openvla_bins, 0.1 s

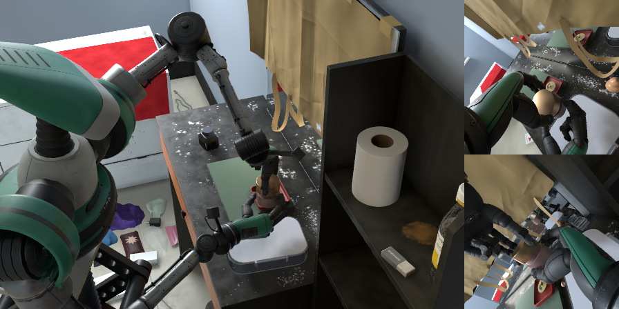R 91 112 1540, 30 -61 74, 95 15 -26, 53, tips 13 13 124, 24 80 125, 6 81 125, -10 43 56, -22 42 51. L 92 67 1518, 4 78 63, -25 61 -75, 52, tips 15 -10 124, 24 -77 125, 6 -77 125, -10 -43 56, -22 -42 51. Camera 1181, -4 -78 -62

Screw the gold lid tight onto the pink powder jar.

128 128 128 128 128 128 100 128 128 128 128 128 128 128 128 128 128 128 128 128 128 128 128 129 129 128 128 128 99 128 128 128 128 128 128 128 128 128 128 128 128 128 128 128
